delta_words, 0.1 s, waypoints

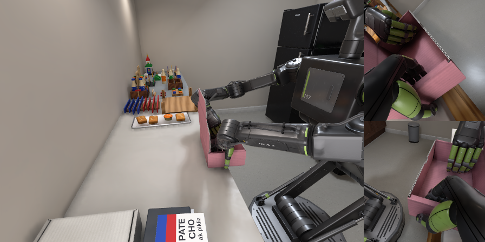R 188 444 754, 52 85 1, 2 0 -100, 4, tips 13 34 124, 19 52 125, 4 53 125, -12 54 121, -28 54 109. L 149 455 554, -1 100 2, -4 2 -100, 51, tips 15 -13 124, 21 -82 125, 4 -77 125, -13 -81 121, -28 -83 109. Base. Camera 1312, -2 44 90, 100 5 0

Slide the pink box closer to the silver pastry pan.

R right 1 down 9 away 1 tipaway 1 cw 1 tipright 3 close 4t508537481i501482491m501488494r500498499l501499499 L right 2 down 14 near 4 tipnear 2 tipright 1 close 2t500501500i500505502m501497501r500500500l500500500 B500500500
